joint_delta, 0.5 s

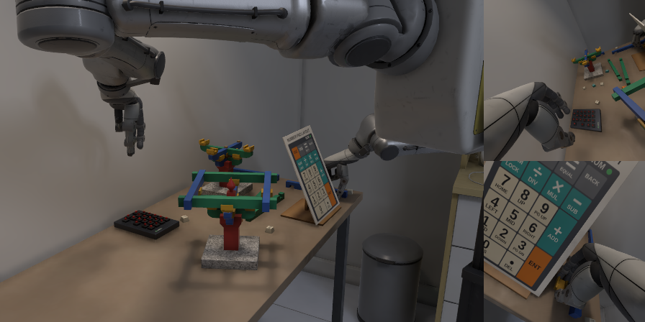R joints 2 48 -44 124 12 -57 44, 464 -228 797, 0 6 -100, 95 31 2, 19, tips 15 31 135, 26 65 136, 7 67 135, -11 46 60. L joints 52 88 -64 124 74 -38 17, 577 338 1025, 0 0 -100, -79 62 0, 36, tips 14 -25 134, 26 -76 135, 7 -77 135, -10 -44 71. Torso joints 791. Base. Camera -317 814 1288, 72 -64 -29, -66 -75 0

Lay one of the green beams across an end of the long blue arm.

R538519514533546456506486t501517495i498490497m500493498r500500500 L537436497498561470359492t500496500i500504500m500504500r500500501 B500500500
